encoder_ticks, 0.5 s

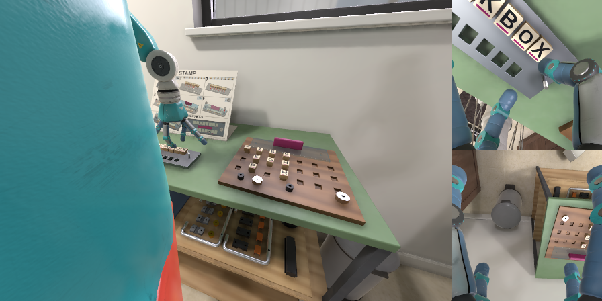R joints 99 38 -52 83 102 -115 -19, 450 -107 410, 0 0 -100, 0 100 0, 126, tips 0 -73 123, 72 0 123, 0 72 123, -72 0 123. L joints 49 117 -96 126 -95 40 61, 208 535 71, 1 0 -100, 76 65 1, 33, tips 0 24 123, 95 0 110, 0 -23 123, -95 0 109. Torso joints 473. Base. Head 60 30. Camera 122 79 291, 43 75 -50, 87 -50 0
3173,2480,1460,2994,3204,734,1832,126,0,-73,123,72,0,123,0,72,123,-72,0,123,2611,3384,959,3486,966,2506,2745,33,0,24,123,95,0,110,0,-23,123,-95,0,109,473,0,0,2048,2730,2389

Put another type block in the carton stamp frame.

3175,2480,1460,2991,3205,732,1831,126,0,-73,123,72,0,123,0,72,123,-72,0,123,2734,3177,1018,3444,941,2672,2932,33,0,23,123,97,0,108,0,-23,122,-98,0,107,471,0,0,2048,2729,2389
